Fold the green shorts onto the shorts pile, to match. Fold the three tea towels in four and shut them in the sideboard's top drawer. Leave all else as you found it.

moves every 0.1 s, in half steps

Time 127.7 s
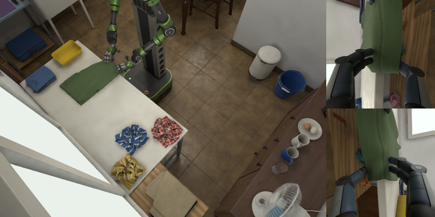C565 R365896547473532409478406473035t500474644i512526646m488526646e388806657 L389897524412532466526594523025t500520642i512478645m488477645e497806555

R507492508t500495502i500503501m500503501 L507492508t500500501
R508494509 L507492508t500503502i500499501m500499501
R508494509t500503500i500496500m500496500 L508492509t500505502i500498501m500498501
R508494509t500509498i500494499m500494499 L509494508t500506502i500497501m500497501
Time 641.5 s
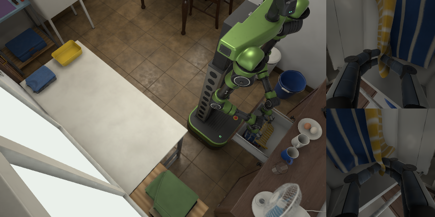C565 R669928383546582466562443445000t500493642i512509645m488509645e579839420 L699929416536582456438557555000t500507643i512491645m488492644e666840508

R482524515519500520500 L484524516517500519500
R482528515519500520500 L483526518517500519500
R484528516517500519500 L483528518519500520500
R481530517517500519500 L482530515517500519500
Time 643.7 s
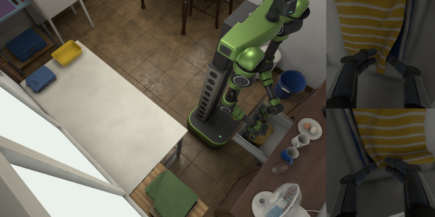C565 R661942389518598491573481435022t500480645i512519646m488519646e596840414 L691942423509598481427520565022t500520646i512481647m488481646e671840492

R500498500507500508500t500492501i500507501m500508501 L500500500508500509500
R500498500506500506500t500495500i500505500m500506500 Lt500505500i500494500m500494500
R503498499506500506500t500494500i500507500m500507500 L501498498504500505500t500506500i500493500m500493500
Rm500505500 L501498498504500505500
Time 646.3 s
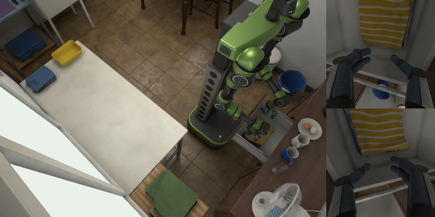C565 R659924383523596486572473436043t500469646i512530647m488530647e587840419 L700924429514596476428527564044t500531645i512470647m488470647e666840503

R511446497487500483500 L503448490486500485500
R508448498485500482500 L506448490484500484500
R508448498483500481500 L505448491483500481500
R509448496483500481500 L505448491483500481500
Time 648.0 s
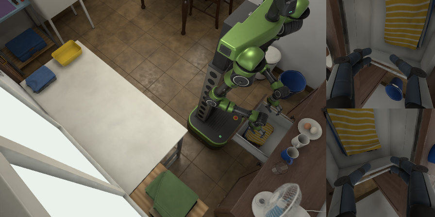C565 R663903381543585469564447444044t500469646i512530647m488530647e573837425 L702903425533585458438553558038t500528645i512473646m488473646e661838517

R478456506 L486454517501514498500t500491498i500507499m500507499
R475456507501500498500 L477454524502512497500t500498500i500503500m500502500
R473462510499500497500 L470464531501510498500t500496500i500504500m500504500
R473468510 L461474540501506498500t500498501i500504500m500504500
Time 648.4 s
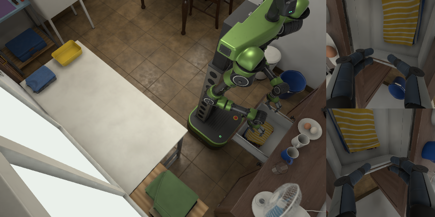C565 R659897382544584470563447444044t500469646i512530647m488530647e569836427 L698896429531585457442553562030t500524645i512477646m488476646e659836521

R474474513499500497500 L454480548t500497501m500504501
R474478513498500496500 L449484553t500496501i500504501m500504501
R474482513 L444488558t500496500i500504500m500504500
R474484513 L444492558t500496500i500504500m500505500
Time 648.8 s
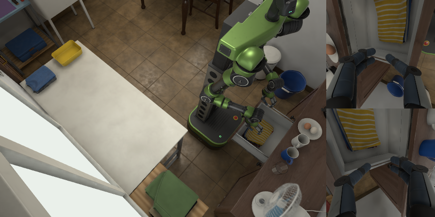C565 R655893384546583469562445445044t500469646i512530647m488530647e564833430 L690894438531585457443553563021t500519646i512481647m488481647e659832532

R477486512497500498500 L444496558t500494498i500504499m500505499
R479486509 L444500558t500488495i500509497m500510497
R480488507498500496500 L444504558498500499500t500499500i500501500m500501500
R480490507498500496500 L446512559t500498499i500502499m500503499
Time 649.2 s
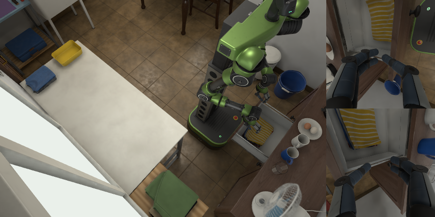C565 R651891385547582468562443445044t500469646i512530647m488530647e560831432 L680894448532584456443554562009t500512643i512486645m488487645e664827545

R480492507 L447516557t500504503i500499502m500498502
R481492505497500498500 L449520553t500500501i500500501m500501500
R482492503 L453524549498500499500t500495499i500504499m500504499
R484492504498500496500 L459534543497500498500t500501500i500500501m500499500
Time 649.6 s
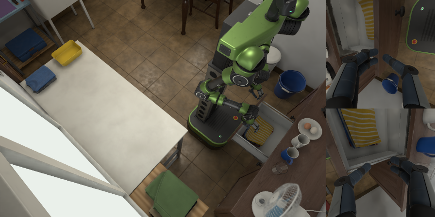C565 R648889386548581466561442446044t500469646i512530647m488530647e556829434 L672897457533584456443555562006t500511644i512487646m488488645e680821552

R484494504 L463542536495500497500t500502501i500499501
R484492504 L469556530493502496500i500498501
R484492504498500499500 L474566525492502493500t500502501m500499501
R485496503498500499500 L482572515491500492500
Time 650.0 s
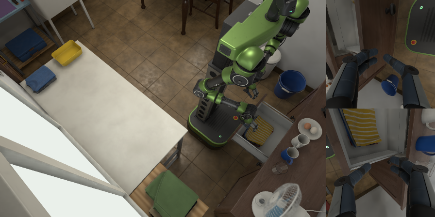C565 R645888387549580466560440447044t500469646i512530647m488530647e553827437 L667907461535581452446559560012t500515645i512486647m488486646e701820545

R487498502498500496500 L489572507489500491500
R488500500 L495570501489500491500
R488500500 L498564499489500491500
R491500499498500499500 L499552497491500492500
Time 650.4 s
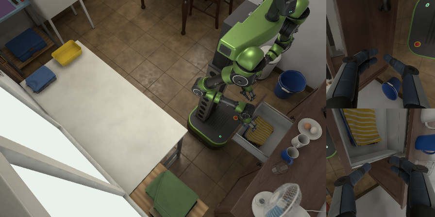C565 R643888387550579465559439447044t500469646i512530647m488530647e551825439 L666918462540575447449566555012t500515645i512486647m488486647e709823533

R494500499498500499500 L499540497492500493500
L499524497
hold
hold
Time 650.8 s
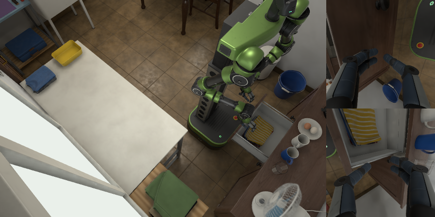C565 R643888387551579465559438448044t500469646i512530647m488530647e550825439 L666922461541573445450568553012t500515645i512486647m488486647e710825527

hold
L505504496499502497500
L509508492496502495500
L514512487492502493500
L515512486491500492500
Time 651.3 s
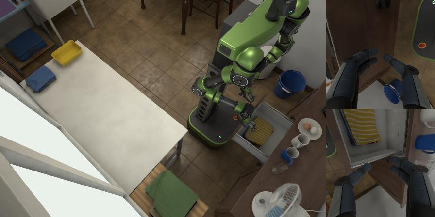C565 R643888387551579465559438448044t500469646i512530647m488530647e550825439 L668923460542571443452570553012t500515645i512486647m488486647e709826528

L515514486491500492500
L515514486491500492500
L516510484491500492500
L518508485492500493500
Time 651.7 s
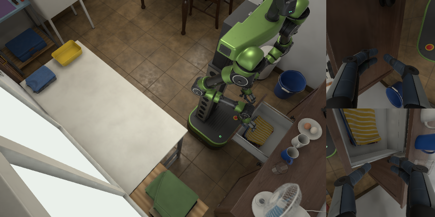C565 R643888387551579465559438448044t500469646i512530647m488530647e550825439 L670926457545566440456575549012t500515645i512486647m488486647e708827527

L519504483494500494500
L519504483494500494500
L520504481494500494500
L521504480494500494500
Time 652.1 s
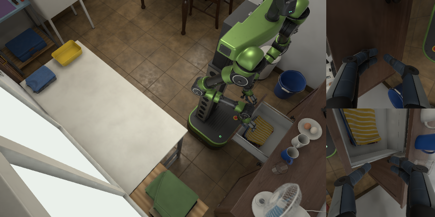C565 R643888387551579465559438448044t500469646i512530647m488530647e550825439 L674926455548562437458578546012t500515645i512486647m488486647e704827530

L526502475496500495500
L532502472496500495500
R500500500 L538502466m500494502
L543502462497500498500m500493502
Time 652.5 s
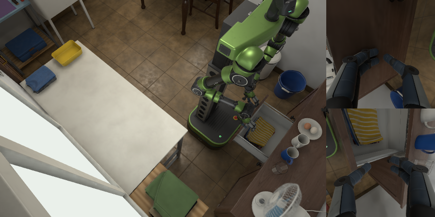C565 R643888387551579465559438448044t500469646i512530647m488530647e550825439 L678926450549559436460581544009t500515645i512487646m488491645e696828535

L547502458497500498500m500492503
L550502457m500491503
L551500455499500497500i500498501m500490504
L552500454499500497500m500489504
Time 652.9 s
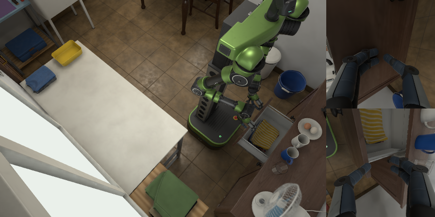C565 R643888387551579465559438448044t500469646i512530647m488530647e550825439 L686927444550557435461582543009t500515645i512487646m488490645e679829540

L553500452498500496500m500488504
L553500452
L553500452497500498500m500487504
L553498452m500486504
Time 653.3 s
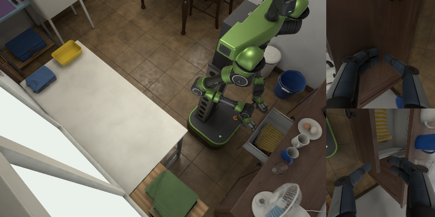C565 R643888387551579465559438448044t500469646i512530647m488530647e550825439 L694927437551556435463583542010t500515645i512486647m488490645e666831536

L554498450497500498500m500486504
L554498450i500500499m500485505
L554498450497500498500
L554498450m500484505
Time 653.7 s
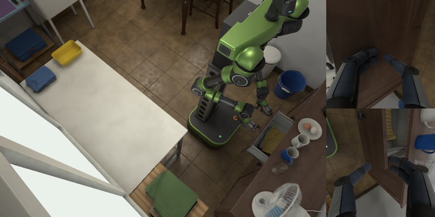C565 R643888387551579465559438448044t500469646i512530647m488530647e550825439 L702927430551555434463584541011t500515645i512486646m488488646e661834528

L551498451497500498500
L550496453i500500501
L546496455m500485503
L545496457498500499500
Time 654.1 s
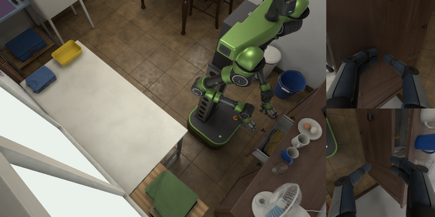C565 R643888387551579465559438448044t500469646i512530647m488530647e550825439 L710927423552554433464584540012t500515645i512486647m488486647e660837521

L541498461
L536498465498500496500m500485503
L531496470
L527496474m500487503
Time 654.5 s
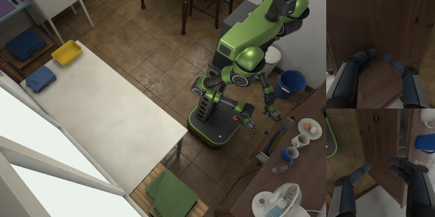C565 R643888387551579465559438448044t500469646i512530647m488530647e550825439 L716927418552552433465585539013t500515645i512486647m488484647e661838515

L523496476
L519496479m500488503
hold
L509496489m500489503
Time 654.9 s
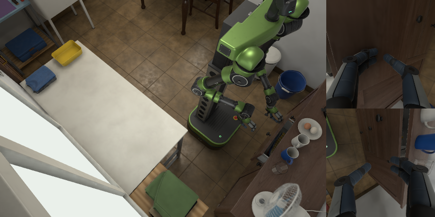C565 R643888387551579465559438448044t500469646i512530647m488530647e550825439 L718927415553552433465585539013t500515645i512486647m488484647e662839512

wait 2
Lm500489503
Lm500490503
L505496491
L507496488497502501500
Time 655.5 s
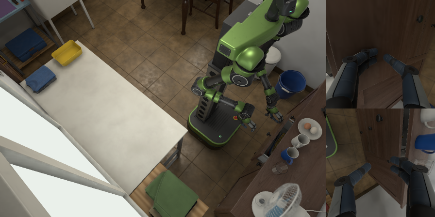C565 R643888387551579465559438448044t500469646i512530647m488530647e550825439 L719927415553552433465585539012t500515645i512486647m488485647e662839512

L511496485m500490503
L512496484m500490503
L513496482
L512496484498500499500m500490503
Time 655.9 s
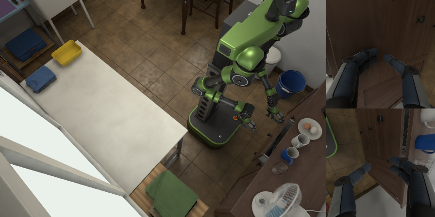C565 R643888387551579465559438448044t500469646i512530647m488530647e550825439 L720927414552552432465585538012t500515645i512486647m488485647e662839510

L512496484
L512496484
L512496484m500490503
L512496484m500490503
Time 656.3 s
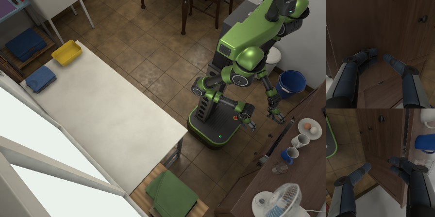C565 R643888387551579465559438448044t500469646i512530647m488530647e550825439 L722927412553551432465586538012t500515645i512486647m488486647e663839509

L512496484
L512496484
L512496484
L512496484
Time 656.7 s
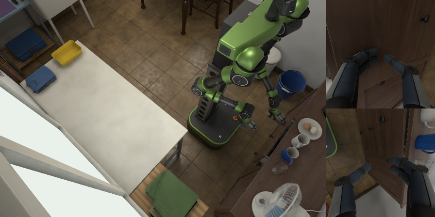C565 R643888387551579465559438448044t500469646i512530647m488530647e550825439 L723927411553551432465586538012t500515645i512486647m488486647e664840507

L512496484
L512496484
L512496484
L512498484
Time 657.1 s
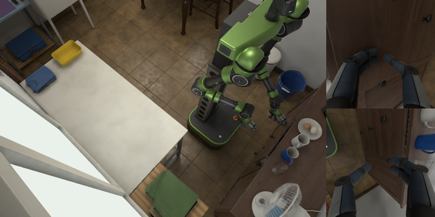C565 R643888387551579465559438448044t500469646i512530647m488530647e550825439 L725927409553551432465586538012t500515645i512486647m488486647e664840505

L511498485
L511498485m500489503
L511496485
L512496484
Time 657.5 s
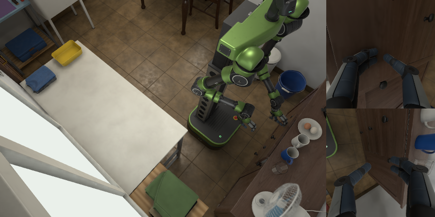C565 R643888387551579465559438448044t500469646i512530647m488530647e550825439 L726927408553551432465586538012t500515645i512486647m488486647e665840504

L512496484
L512496484
L512496484
L512496484
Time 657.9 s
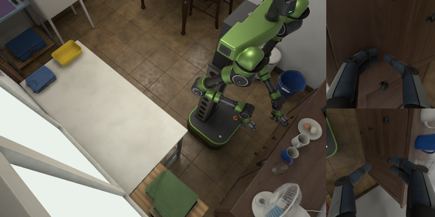C565 R643888387551579465559438448044t500469646i512530647m488530647e550825439 L728927407553551432465586538012t500515645i512486647m488486647e666840502

L512496484
L512496484
L513496485
L512498486
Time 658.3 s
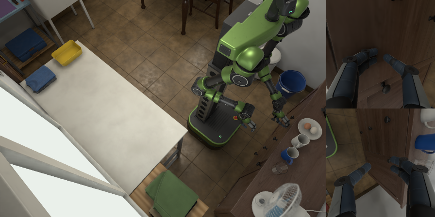C565 R643888387551579465559438448044t500469646i512530647m488530647e550825439 L729926405553551432465586538013t500515645i512486647m488484647e667840500

L511498488
L509498489
L507500492m500504499
L509498492m500505499
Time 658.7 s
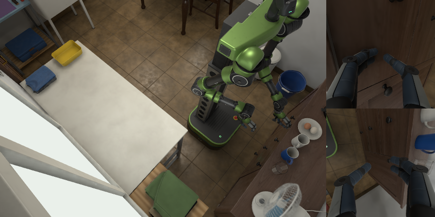C565 R643888387551579465559438448044t500469646i512530647m488530647e550825439 L731926403553551432466586538014t500515645i512486647m488481648e668840499

L510500490m500505499
L510500490m500503499
L510500490m500501500
L510500490
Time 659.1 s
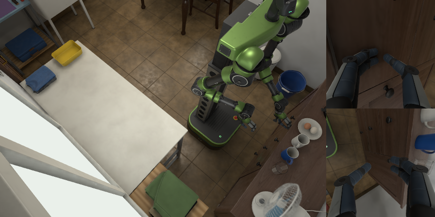C565 R643888387551579465559438448044t500469646i512530647m488530647e550825439 L732926402553551432466586538010t500515645i512486647m488490645e669840497

L511500488m500497502
L512500486m500495503
L513500485m500493503
L516500484i500497501m500491504
